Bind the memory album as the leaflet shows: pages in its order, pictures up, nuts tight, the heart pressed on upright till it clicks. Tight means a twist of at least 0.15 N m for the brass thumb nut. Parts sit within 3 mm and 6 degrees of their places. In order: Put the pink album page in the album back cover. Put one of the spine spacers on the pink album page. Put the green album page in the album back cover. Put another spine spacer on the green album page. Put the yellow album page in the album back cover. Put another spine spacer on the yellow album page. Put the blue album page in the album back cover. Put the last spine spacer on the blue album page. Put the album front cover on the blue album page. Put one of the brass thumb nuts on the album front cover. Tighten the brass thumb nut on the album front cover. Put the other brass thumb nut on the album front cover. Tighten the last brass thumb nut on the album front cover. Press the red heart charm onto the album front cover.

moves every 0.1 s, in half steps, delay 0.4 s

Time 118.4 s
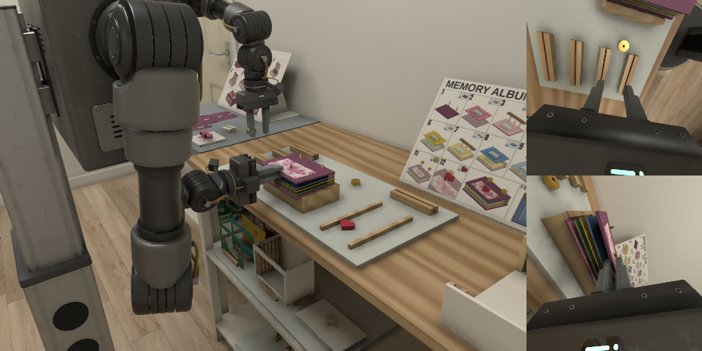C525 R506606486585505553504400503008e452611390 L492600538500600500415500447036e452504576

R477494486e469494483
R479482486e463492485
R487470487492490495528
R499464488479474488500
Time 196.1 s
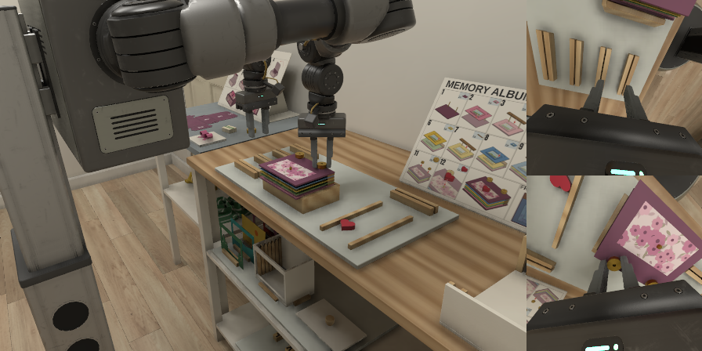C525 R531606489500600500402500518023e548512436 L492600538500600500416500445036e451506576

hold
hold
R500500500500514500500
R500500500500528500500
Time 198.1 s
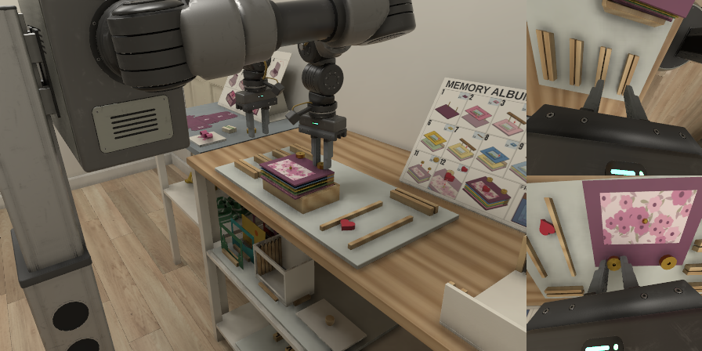C525 R531606489500600500433500575023e548513436 L492600538500600500416500445036e451506576

hold
R500500500500502500511
hold
hold
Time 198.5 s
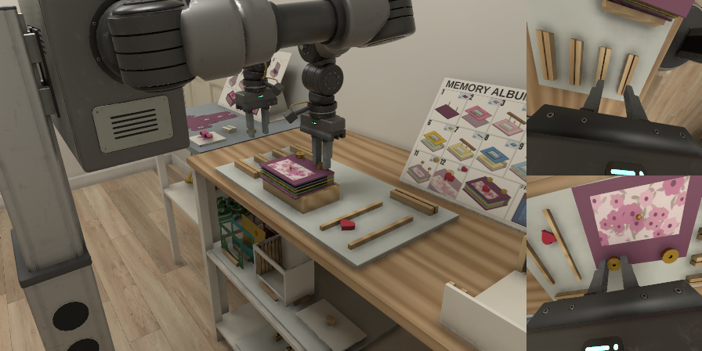C525 R531606489500600500443500582022e548514436 L492600538500600500416500445036e451506576

hold
R498498500
R498490500
R500482500e505498494
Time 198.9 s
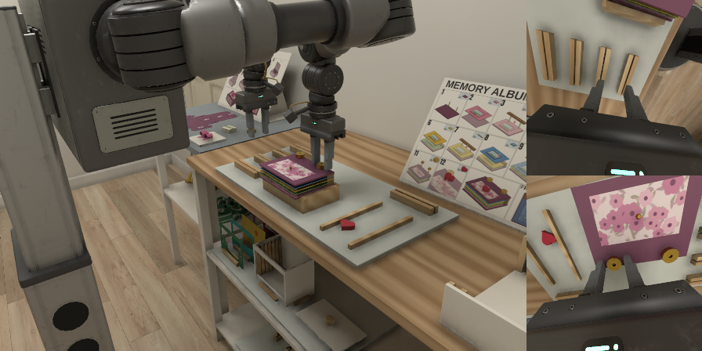C525 R531606489500600500443500582033e548514436 L492600538500600500416500445036e451506576

R500472498e505500490
R500472498500494500510
R500480496500458500500e496456502
R501494490500422500500e494444503
R504502482500404500500e499458494
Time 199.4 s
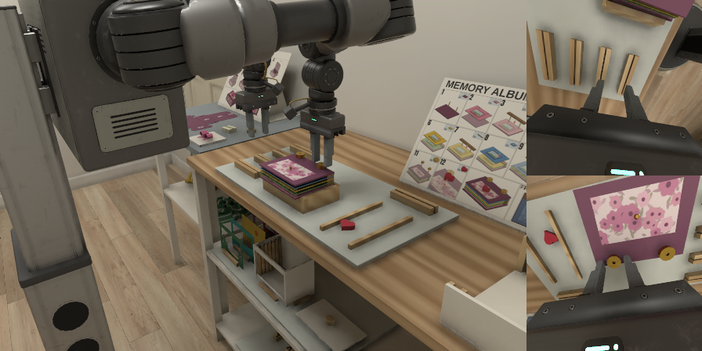C525 R531603489500600500444500583033e548514435 L492600538500600500416500445036e451506576

R504506476500402500500e503478486
R506504472500400500500e508488481
R507506470500400500500e510494477
R507506470500402500500e508492479
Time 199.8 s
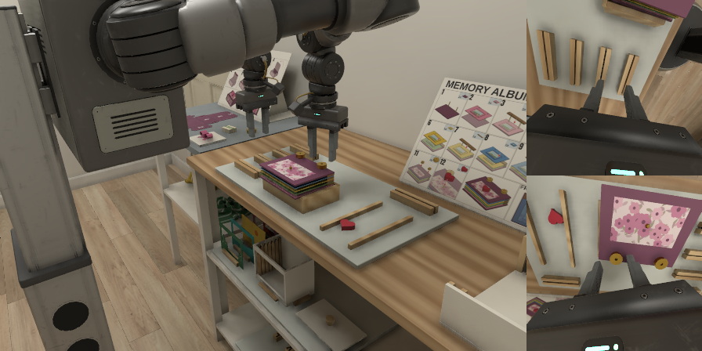C525 R531600487500600500417500555043e548507435 L492600538500600500416500445036e451506576

R507506470500400500500e506488480
R505506470500400500500e506486480
R507508468500400500500e506486480
R507508468500402500500e506484478
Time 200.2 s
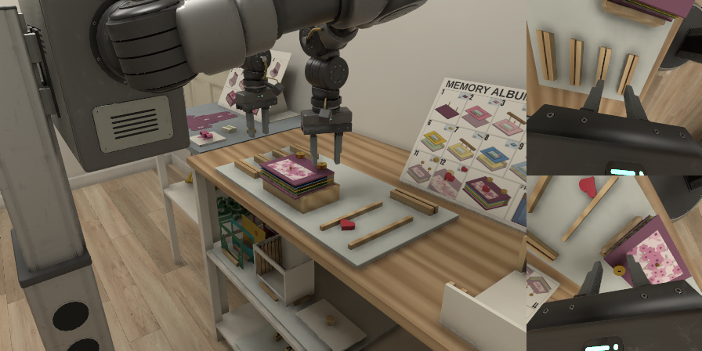C525 R533601482500600500401500485043e549504431 L492600538500600500416500445036e451506576

R507508468500402500500
R505508466500400500500
R507506466500402500500
R507508466500400500500
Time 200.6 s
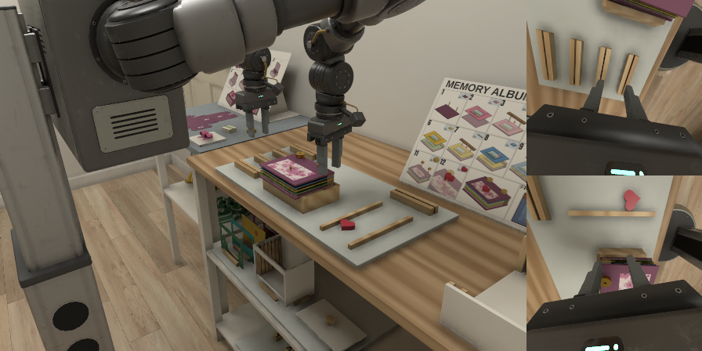C525 R534603475500600500437500422043e551501426 L492600538500600500416500445036e451506576

R507508466500400500500e511508471
R505508468500402500500e511508471
R507510468500402500500e508508475
R507510468500400500500e511516469
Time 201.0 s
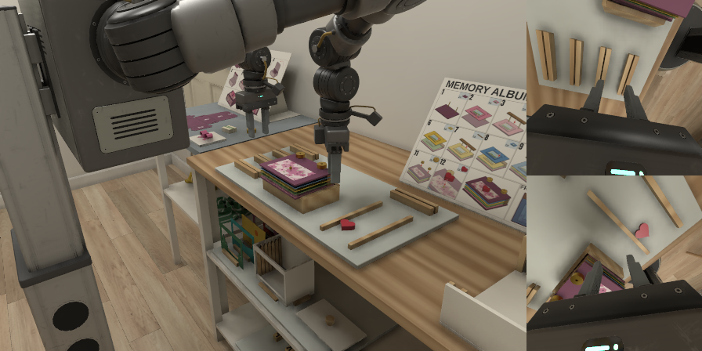C525 R536605468500600500506500400043e552499422 L492600538500600500416500445036e451506576

R507510468500400500500e511520467
R507510470500402500500e509516471
R505512470500402500500e509522469
R505512472500400500500
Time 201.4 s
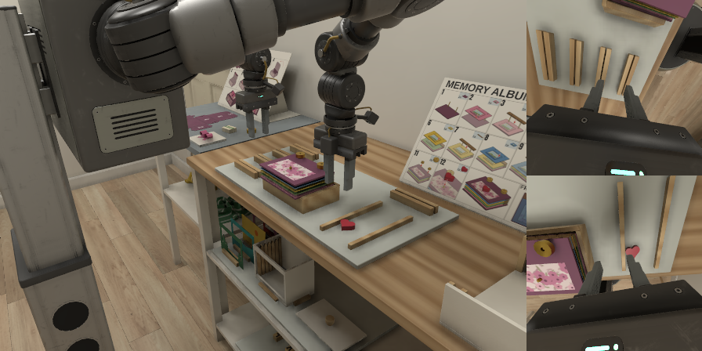C525 R537607461500600500572500430043e554500416 L492600538500600500416500445036e451506576

R504512474500400500500
R504514478500402500500e506524476
R504518482500406500500e506528478
R503524488500430500500e503522492
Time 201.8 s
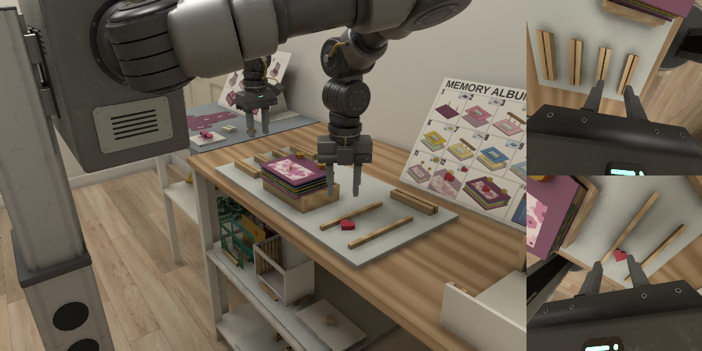C525 R538609455500600500600500497043e556504409 L492600538500600500416500445036e451506576

R501526494500458500500e502514500
R498518498500478500500e502510500
Re500504502
hold
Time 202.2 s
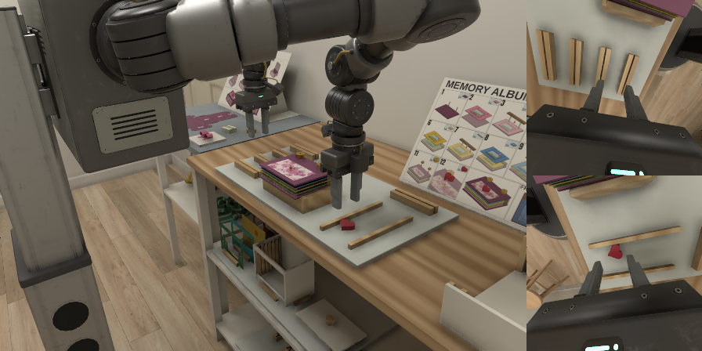C525 R539613450500600500579500561043e557508404 L492600538500600500416500445036e451506576

hold
R502514500502502500500
R502532500
R502538500e502540498
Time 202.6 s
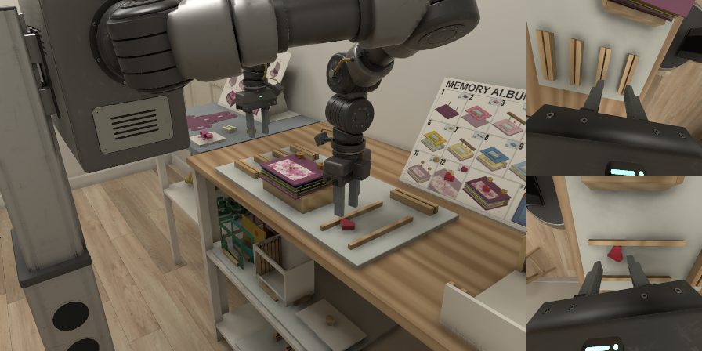C525 R539616450500600500569500572043e558510404 L492600538500600500416500445036e451506576

R500534500e503544494 Le500496500
R500528500e501536494
R500520500e500520498
R500512500
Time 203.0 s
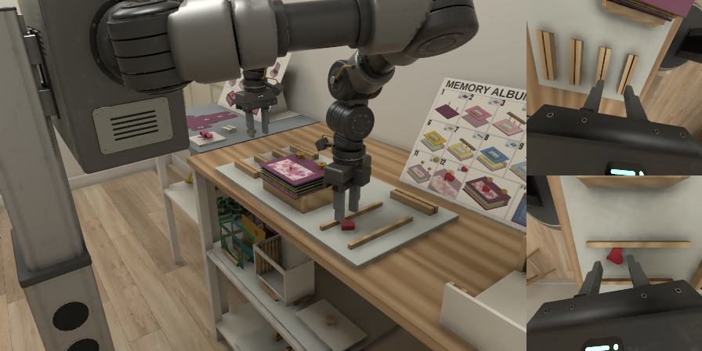C525 R540620450500600500570500571043e558513404 L492600538500600500416500445036e451506576

hold
R498502500
R500500500500500500460
R500500500500500500460
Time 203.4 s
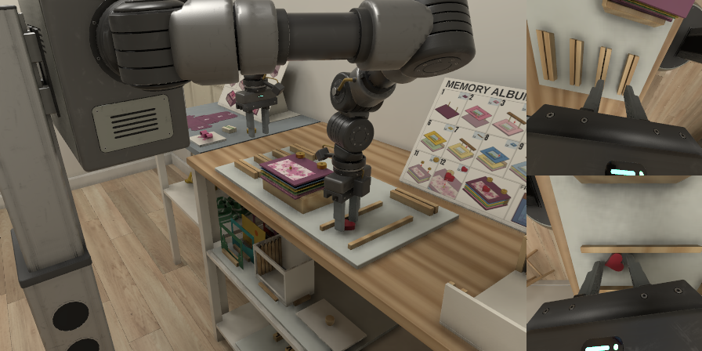C525 R540626450500600500570500571043e558520404 L492600538500600500416500445036e451506576

R500500500500500500460
R498500500500500500465
hold
R500500500
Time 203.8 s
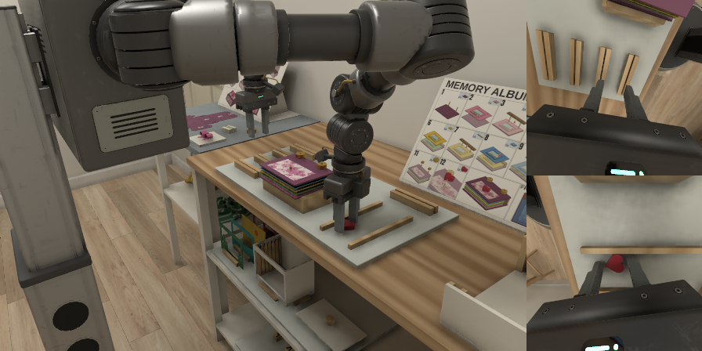C525 R540626450500600500570500571042e558521404 L492600538500600500416500445036e451506576

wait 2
R505486492
R507472487500502500500
R507458489
R500450498500504500500
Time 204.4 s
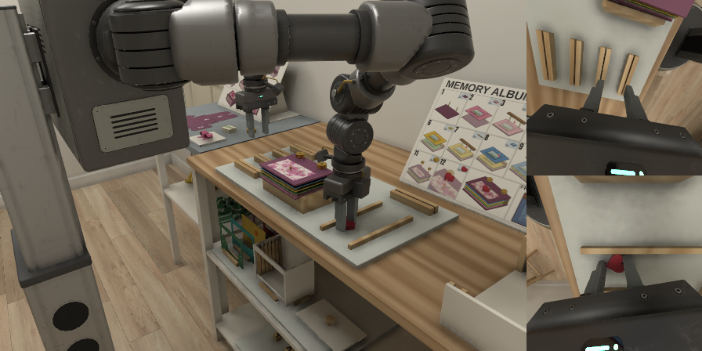C525 R540626450500600500570500571031e558521404 L492600538500600500416500445036e451506576

R482448522500508500500
R465448551500510502500
R451450574498510502500
R442452585498512500500e480466593
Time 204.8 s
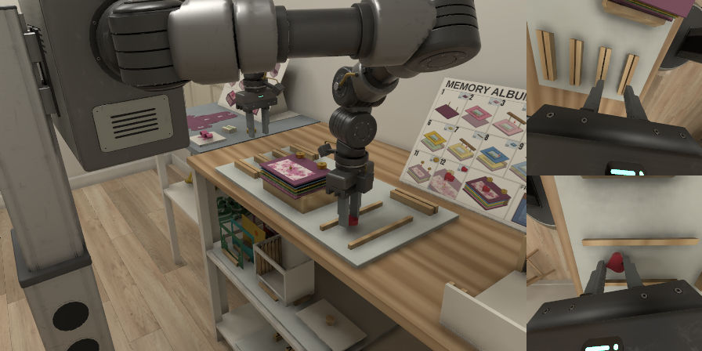C525 R541621448500600501571500571031e558517401 L492600538500600500416500445036e451506576

R437454593500512500500e469466604
R433456594500514500500
R438464589500512500500
R444472581502512500500
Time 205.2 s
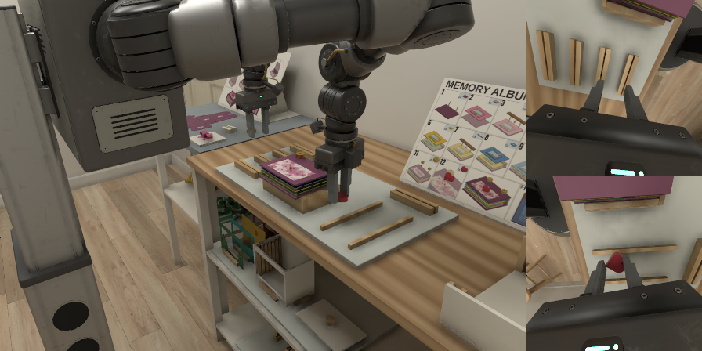C525 R534610457499600501575500566031e557510409 L492600538500600500416500445036e451506576

R451484572502512500500
R461496557502510500500
R475514536500506502500
R486524517500504502500
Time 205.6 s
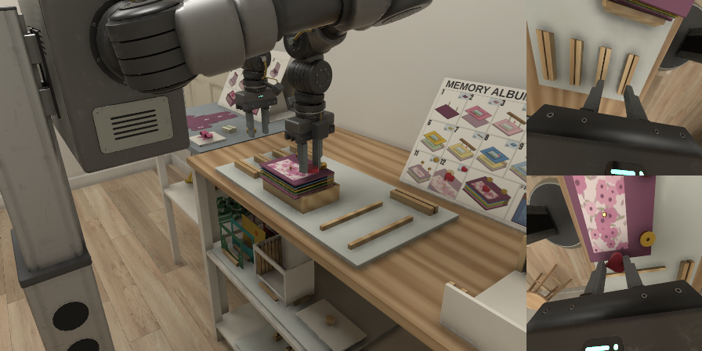C525 R521601477500600500581500558031e549504431 L492600538500600500416500445036e451506576

R496520504
hold
hold
hold
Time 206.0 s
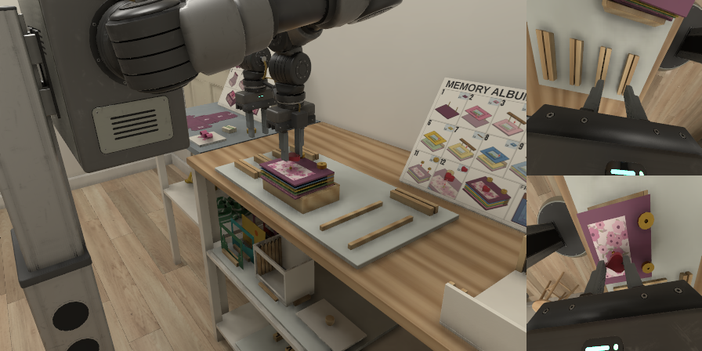C525 R512600489499600500585500552031e543505443 L492600538500600500416500445036e451506576

hold
hold
hold
R502504500502500498500
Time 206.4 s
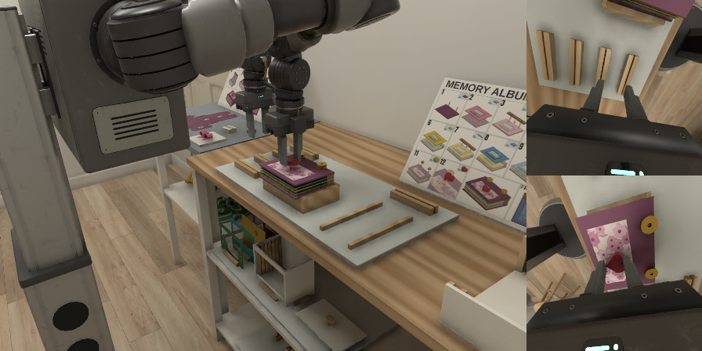C525 R512602490499600501586501552031e543507444 L492600538500600500416500445036e451506576

R500508502502498498500
R500510500
R500508500
R500508500
R500510500
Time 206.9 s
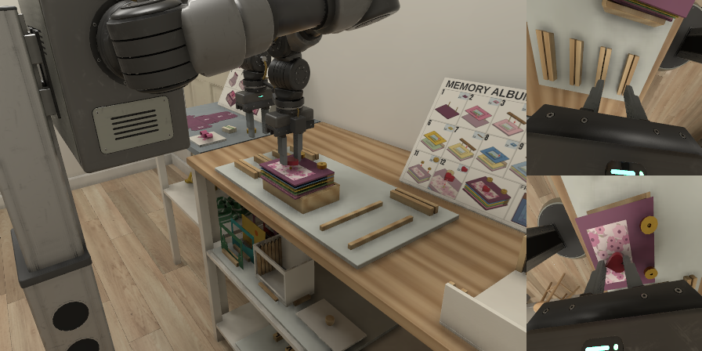C525 R512603490499600501586500552031e543507444 L492600538500600500416500445036e451506576

R500510500
R500510500
R500508500
R500508500
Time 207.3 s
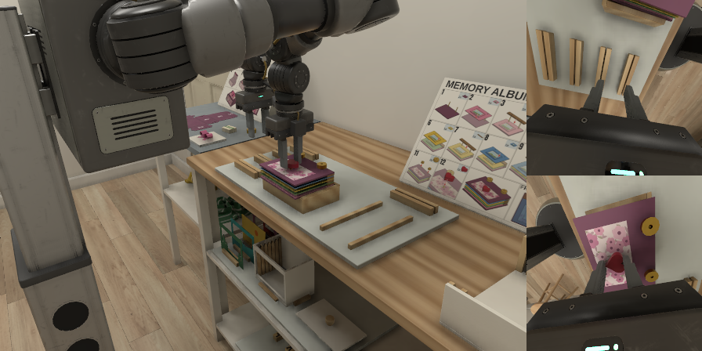C525 R512604490500600501585500552031e543509444 L492600538500600500416500445036e451506576

R500512500
R500514500
R500516500
R502518500
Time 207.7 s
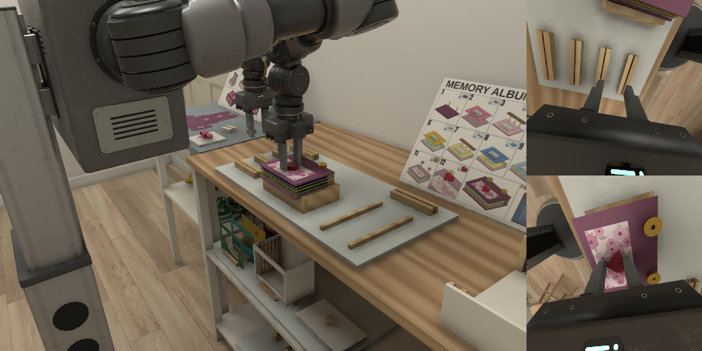C525 R512606490500600501585500552031e543510444 L492600538500600500416500445036e451506576

R502522500
R502500500
hold
hold
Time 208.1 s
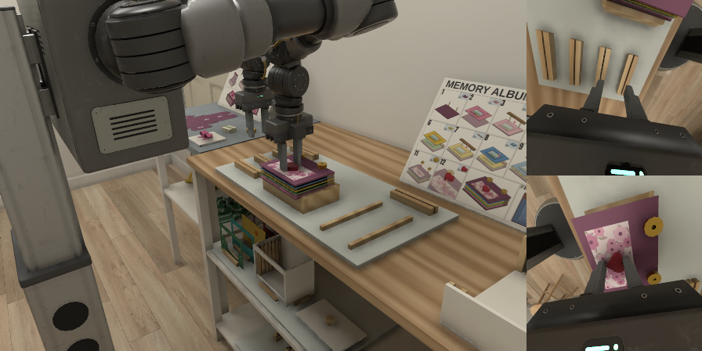C525 R512606490500600501585500552031e543510444 L491600538501600500416500445036e451506576

R500500500
hold
hold
R500500500500500500510
